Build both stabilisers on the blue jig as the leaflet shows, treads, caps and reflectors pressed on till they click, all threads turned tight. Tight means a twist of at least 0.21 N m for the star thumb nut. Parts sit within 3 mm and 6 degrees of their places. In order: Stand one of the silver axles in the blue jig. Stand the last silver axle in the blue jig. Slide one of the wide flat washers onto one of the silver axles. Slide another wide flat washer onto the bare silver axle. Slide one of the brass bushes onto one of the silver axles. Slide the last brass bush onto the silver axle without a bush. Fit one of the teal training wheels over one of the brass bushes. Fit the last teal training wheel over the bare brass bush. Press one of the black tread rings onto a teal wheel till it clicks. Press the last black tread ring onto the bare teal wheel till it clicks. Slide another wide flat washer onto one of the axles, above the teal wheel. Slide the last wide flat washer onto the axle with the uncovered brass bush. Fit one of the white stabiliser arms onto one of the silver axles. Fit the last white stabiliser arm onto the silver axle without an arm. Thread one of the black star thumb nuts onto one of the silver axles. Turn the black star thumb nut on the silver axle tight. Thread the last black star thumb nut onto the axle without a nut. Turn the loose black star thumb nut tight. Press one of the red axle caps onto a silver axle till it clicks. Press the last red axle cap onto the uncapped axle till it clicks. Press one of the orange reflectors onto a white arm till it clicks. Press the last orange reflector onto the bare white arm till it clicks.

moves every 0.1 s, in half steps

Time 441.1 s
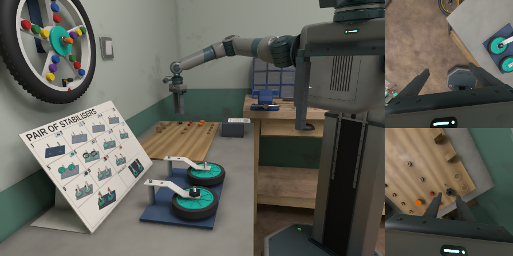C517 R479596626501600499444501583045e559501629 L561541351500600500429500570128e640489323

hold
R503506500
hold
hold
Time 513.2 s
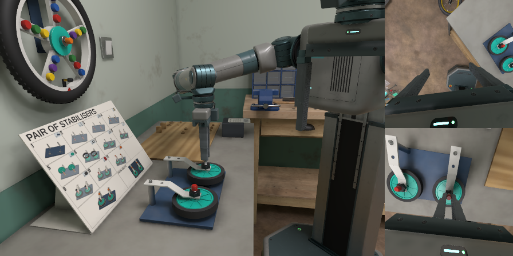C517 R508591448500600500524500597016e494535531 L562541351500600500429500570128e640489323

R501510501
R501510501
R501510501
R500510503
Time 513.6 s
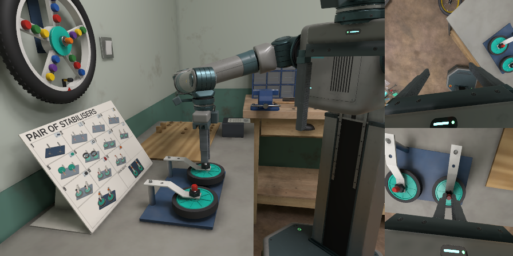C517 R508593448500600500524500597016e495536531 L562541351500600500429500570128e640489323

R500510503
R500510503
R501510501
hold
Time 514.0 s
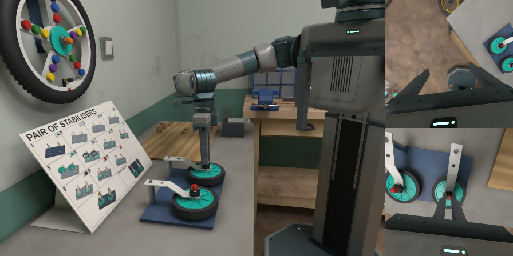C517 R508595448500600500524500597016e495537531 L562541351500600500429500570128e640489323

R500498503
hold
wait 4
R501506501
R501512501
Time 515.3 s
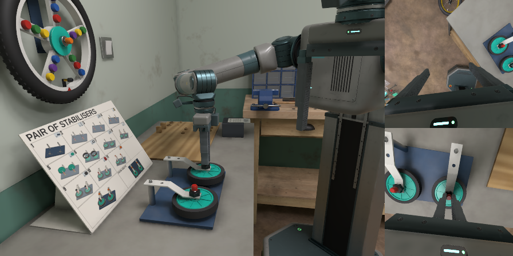C517 R509595448500600500523500597016e495538531 L562541351500600500429500570128e640489323

R500506503
R500500503500500500513
R500498503
hold
hold
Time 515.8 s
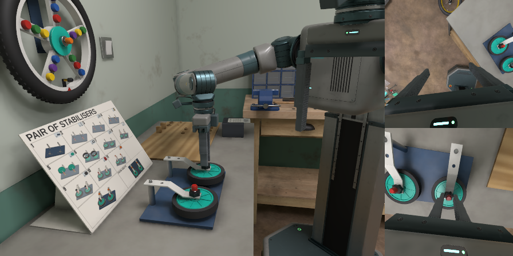C517 R508595448500600500524500597029e495538531 L561541351500600500429500570128e640490323

hold
hold
R500494503
R500478506
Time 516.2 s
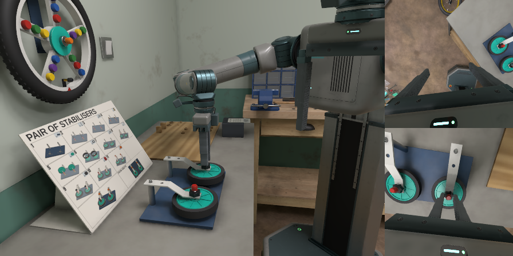C517 R508595448500600500523500597029e495537531 L562541351500600500429500570128e640489323

R501458517
R503452556
R502456599500500500514
R502470634
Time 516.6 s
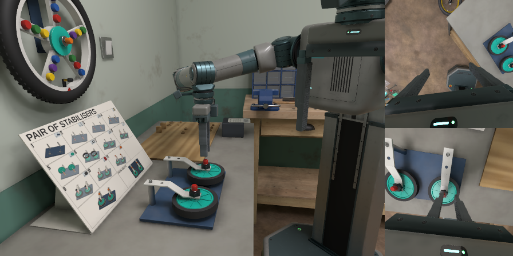C517 R509588455500600500523500597043e494534538 L562541350500600500429500570128e640489323

R502484650
R504496657
R502500658
R504502657e556468661
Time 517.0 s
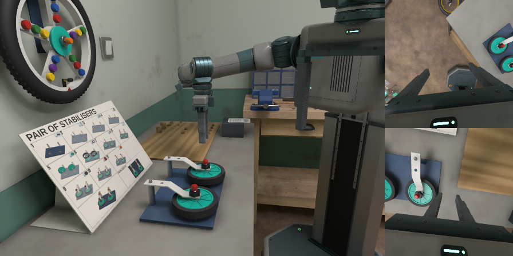C517 R509587481500600500523501597043e500531565 L562541351500600500429500570128e640489323

R504502657
R504502657
R504502657
R502500656
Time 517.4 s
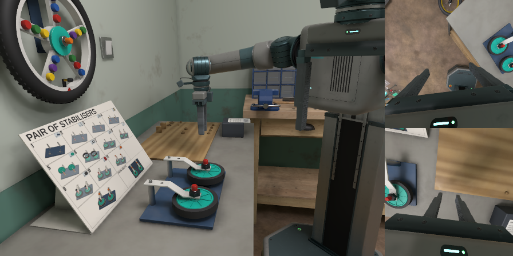C517 R509587508500600500523500597043e513524593 L562541351500600500429500570128e640490323

R505500656
R505500656
R505500656
R503500654
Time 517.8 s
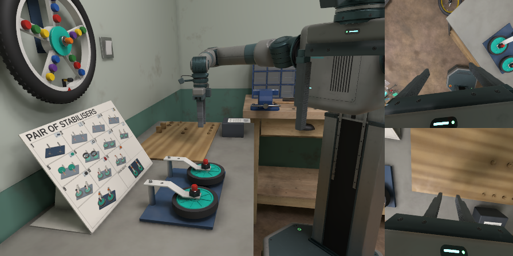C517 R509587531500600500523500597043e535513616 L561541351500600500429500570128e640490323

R502500656
R502500656e631430567
R502500656e626434552
R505500656e620442541
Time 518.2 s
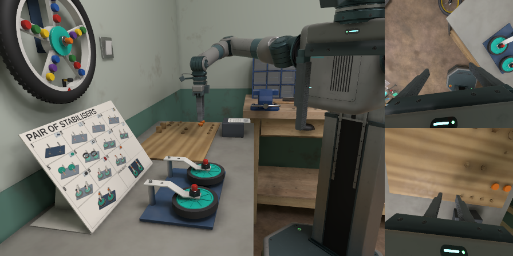C517 R509588561500600499523500597043e558500628 L561541351500600500429500570128e640489323

R505502656e608450530
R503500654e596458522
R503504654e583466516
R503514649e570474512
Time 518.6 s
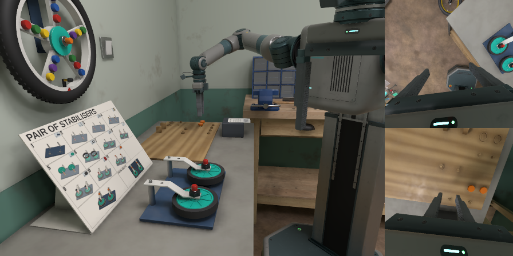C517 R510589585500600499523500597043e576492633 L561541351500600500429500570128e640490323

R504524639e550484507
R504538606e526496504
R502546572
R503544538
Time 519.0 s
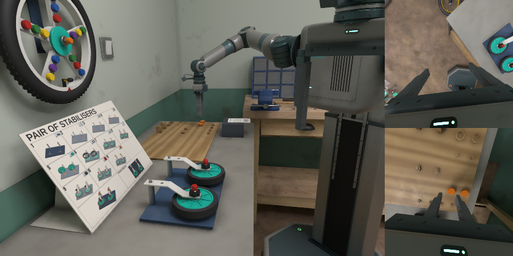C517 R510595608500600499523501597043e582491634 L562541351500600500429500570128e640489323

R502532515
R503518506
hold
R503500500
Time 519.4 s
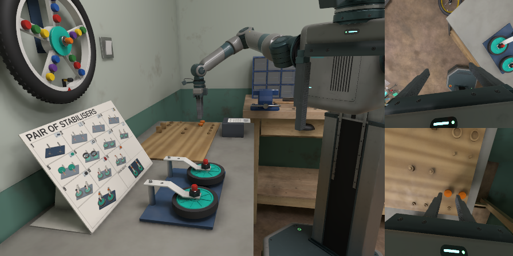C517 R510599610500600500523500597043e581491634 L561541351500600500429500570128e640489323

hold
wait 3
R503496497
R503496494
hold
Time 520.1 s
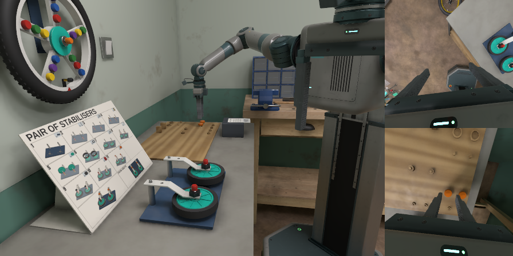C517 R510599609500600500523500597043e581491634 L561541351500600500429500570128e640489323

hold
hold
hold
R503512500
R503528500
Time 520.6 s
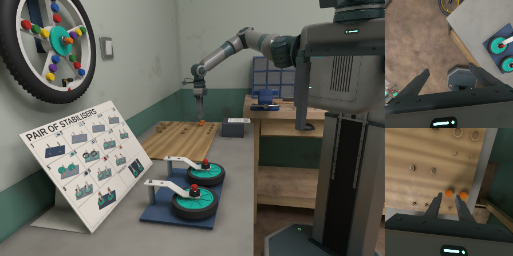C517 R510600609500600500523500597043e581491634 L561541351500600500429500570128e640489323

R503542500
R501546499
R501540499
R503528500
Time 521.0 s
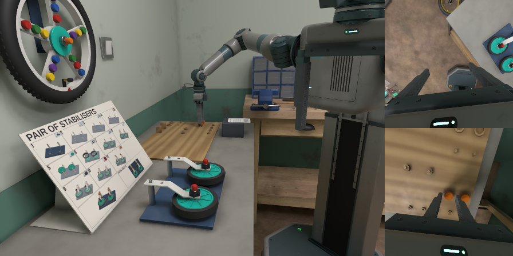C517 R510607609500600500523500597043e577493633 L561541351500600500429500570128e640489323

R503516500
hold
hold
R503498500
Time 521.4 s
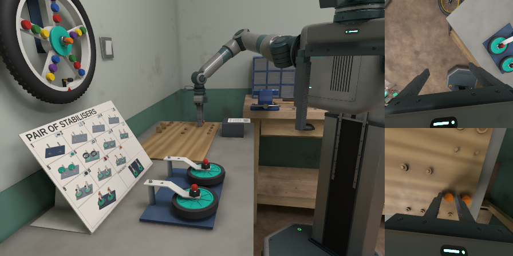C517 R510610609500600500523500597043e576494633 L561541351500600500429500570128e640489323

R503498500500500500460
R503498500500500500460
R503496500500500500469
hold
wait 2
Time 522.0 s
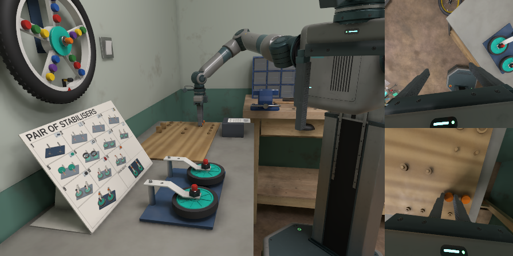C517 R510609609500600500523500597029e576494633 L561541351500600500429500570128e640489323

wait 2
R503476500e516498503
R501448499e526492504
R499408489e538482505
R499384475
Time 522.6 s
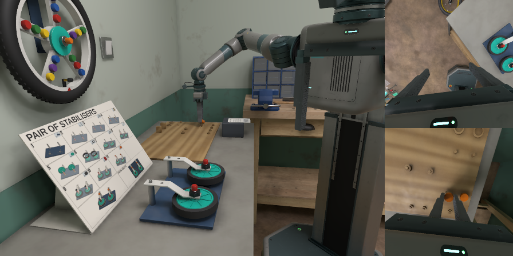C517 R510602609500600500523500597029e580492634 L561541351500600500429500570128e640489323

R493386439500500500500
R487408402
R479440368
R476466351e413532486
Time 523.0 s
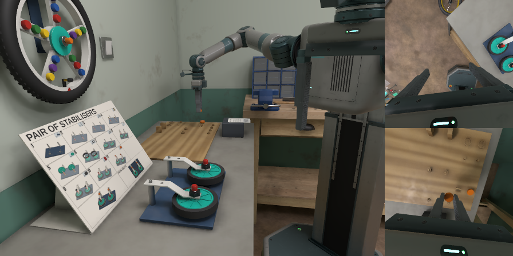C517 R508587598500600500524500597029e578490633 L562541351500600500429500570128e640490323

R475484343e394548480
R475492343e388554474
R477494344e376560461
R477494344e370566450
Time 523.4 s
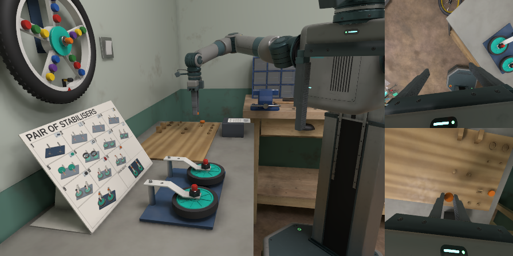C517 R503584572500600501524499597029e560499629 L561541351500600500429500570128e640490323

R478492343
R477494344
R475494343
R475494343e364574394
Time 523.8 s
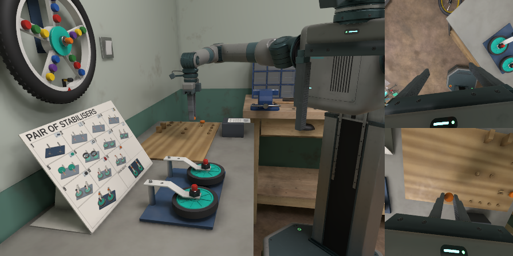C517 R499583545500600500524500597029e537512617 L561541351500600499429500570128e640490323

R475494343e372568385
R475492343e379556372
R477492344
R477492344
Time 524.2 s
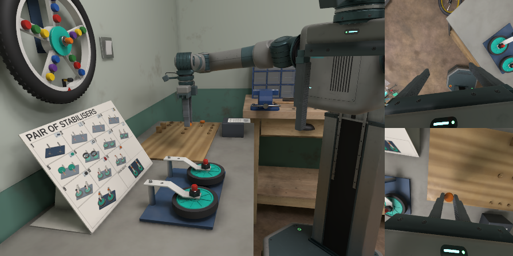C517 R493582515501600500524499597029e515522596 L561541351500600499429500570128e640490323

R477492344
R477494344
R475494343
R477494344
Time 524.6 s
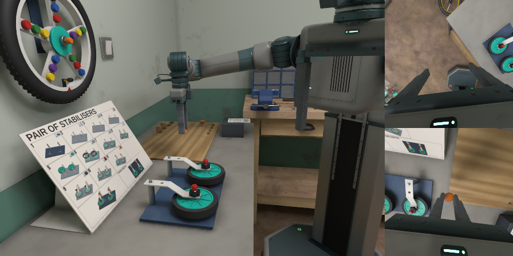C517 R489581488501600501524499597029e501528570 L561541351500600500429500570128e640489323

R475492345
R475492345
R475492345e474496344
R474494344
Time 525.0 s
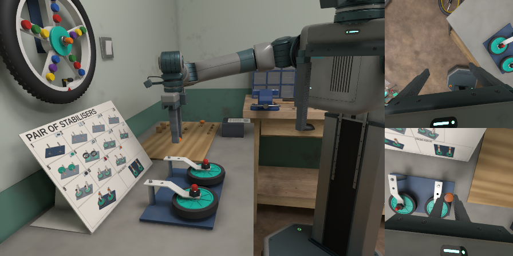C517 R484581461501600501524499597029e494530543 L562541351500600500429500570128e640489323

R474494344
R475494345
R474498347
R474504350
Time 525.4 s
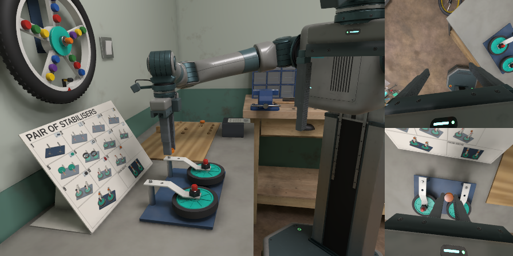C517 R480580434501600501523499597029e494528516 L562541351500600500429500570128e640489323

R476520365
R480534388
R486544428
R491542465
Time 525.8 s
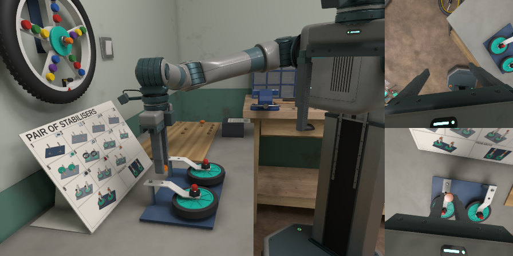C517 R477584414501600501524499597029e499528494 L562541350500600500429500570128e641489323

R494530492
R497514500
hold
hold
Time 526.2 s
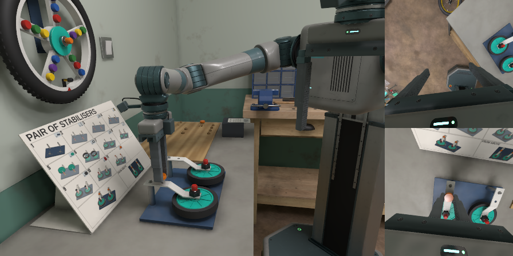C517 R476589411500600500523500597029e500530493 L562541351500600500429500570128e641489323

hold
hold
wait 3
R500498506
R500498508
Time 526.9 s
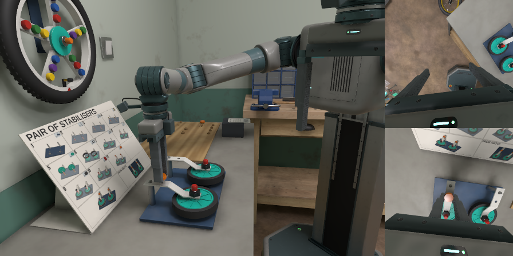C517 R476589411500600500523500597029e500530493 L562541350500600500429500570128e641489323

hold
hold
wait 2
R501500501
R501502501
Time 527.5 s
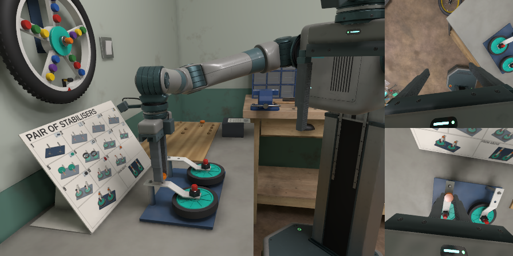C517 R475589412500600500523500597029e500530494 L562541351500600500429500570128e641489323

R501504501
R501504501
R501506501
R501506501e501498496
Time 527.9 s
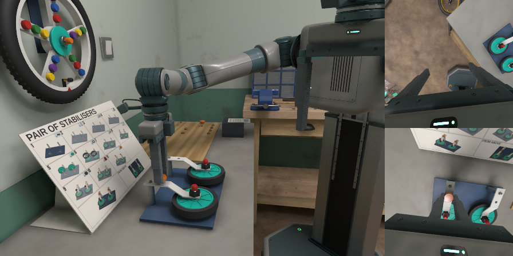C517 R475590412500600500523500597029e500530493 L562541351500600500429500570128e641489323

R501508501
R501508501
R502508504
R502508504
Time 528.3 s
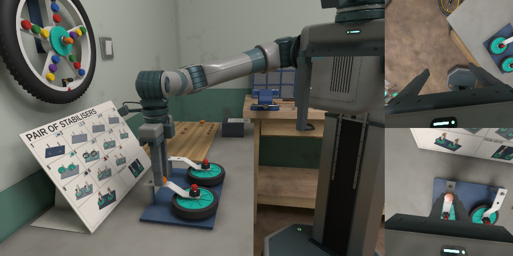C517 R476591411500600500523500597029e500530493 L562541350500600500429500570128e641490323

R502508504
hold
hold
R500508503
R500516503
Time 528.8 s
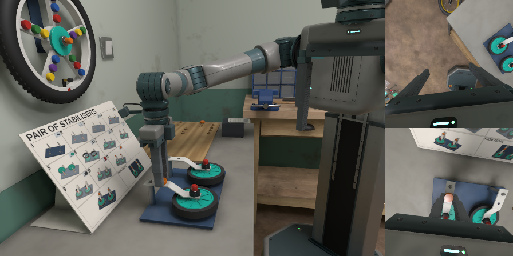C517 R476592412500600500523500597029e500531494 L562541351500600500429500570128e641490323

R500522503
R500526503
R500528503
R500526503
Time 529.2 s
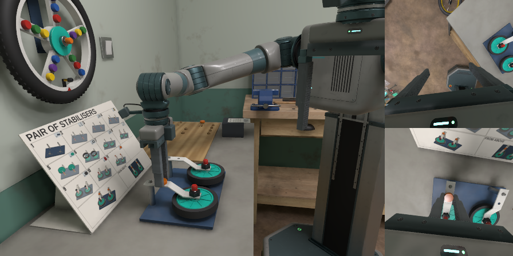C517 R476593412500600500523500597029e500531493 L562541351500600500429500570128e640490323

hold
hold
R500512503
R500502503
R500498503
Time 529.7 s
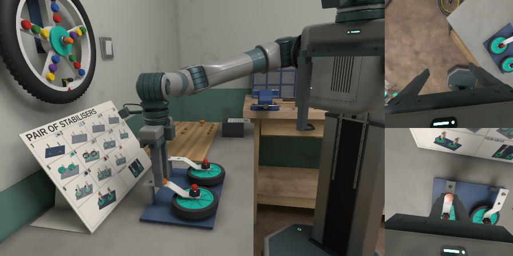C517 R476593412500600500523500597029e500531493 L562541351500600500429500570128e640490323

R500498503500500500514
hold
hold
hold
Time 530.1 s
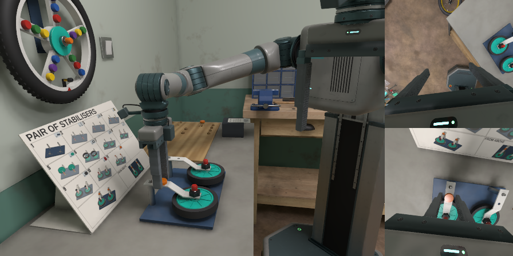C517 R475593411500600500523500597043e500531493 L562541350500600500429500570128e640490323

R503492506
R502474507
R504454517
R510446558
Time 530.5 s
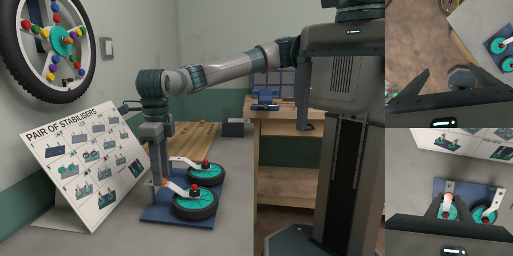C517 R476589412500600500523500597043e499530494 L562541350500600500429500570128e641489323

R519450604e470492605
R524468643e468502643
R528484660e475510658
R530498667e485514659
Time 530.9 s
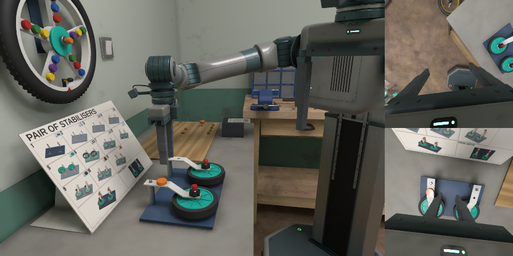C517 R479583429499600500523501597043e494529516 L562541351500600500429500570128e641489323

R531502666
R531502666
R531502666
R532504667
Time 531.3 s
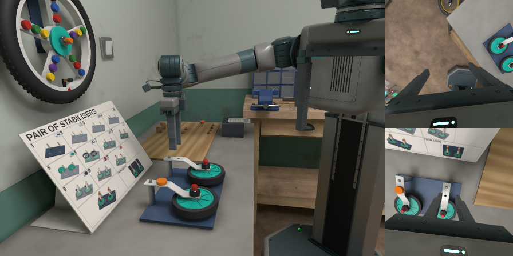C517 R484583460499600500523501597043e494531544 L562541351500600500429500570128e641490323

R532504667
R531502666
R531502666
R531502666e567470655
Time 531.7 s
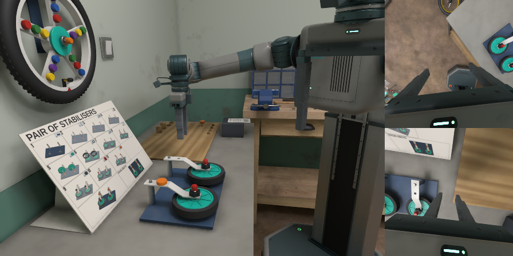C517 R489584488499600499523501597043e502530571 L562541351500600500429500570128e640490323

R531504666e579460655
R532502664
R532502664
R532502661
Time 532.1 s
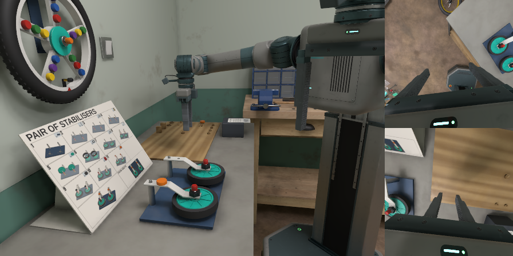C517 R493585513500600500523500597043e517522598 L562541351500600500429500570128e640490323

R532502661
R532502661
R531500663
R531500663
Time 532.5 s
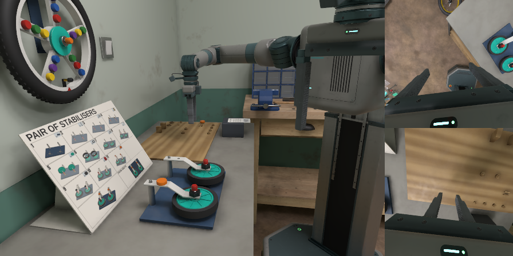C517 R499586544500600500523500597043e539510619 L561541351500600500429500570128e640490323

R531500663
R532500661e635422557
R532500661e624432542
R529500661e621440534
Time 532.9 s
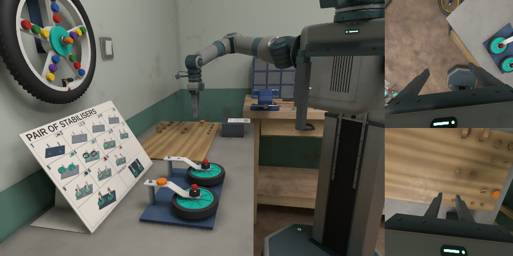C517 R504586572500600500523500597043e563496630 L561541351500600500429500570128e640490323

R532500661e610450524
R531502663e603456517
R531504660e587468511
R531516657e571480508
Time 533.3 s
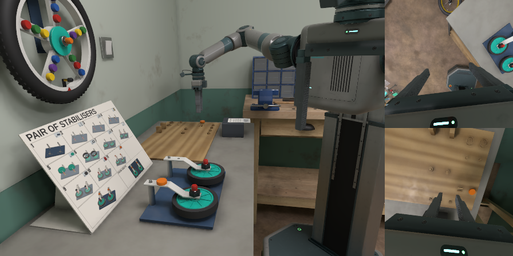C517 R509587600500600499523501597043e581488633 L561541351500600500429500570128e640490323

R528530644
R523548612
R516558574
R510552539
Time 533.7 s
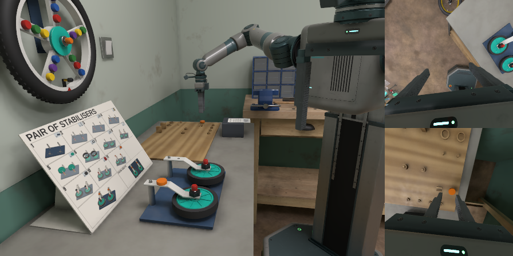C517 R513593619500600499523501597043e587488634 L562541351500600500429500570128e640490323

R505536518
R503518506
hold
hold
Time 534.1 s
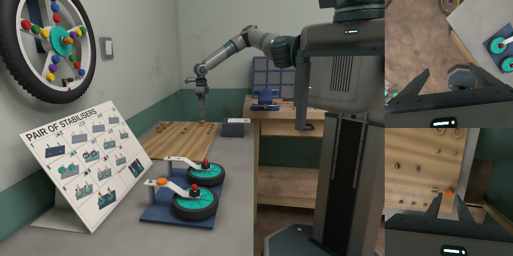C517 R513599623500600500523500597043e586489634 L561541351500600500429500570128e640490323

hold
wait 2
R503498497
R503498494
hold
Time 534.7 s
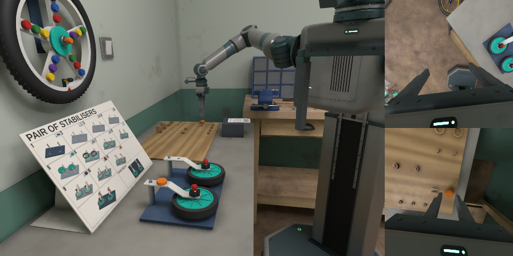C517 R513599622500600500524500597043e586489634 L561541351500600500429500570128e640490323

hold
hold
R503512500
R503528500
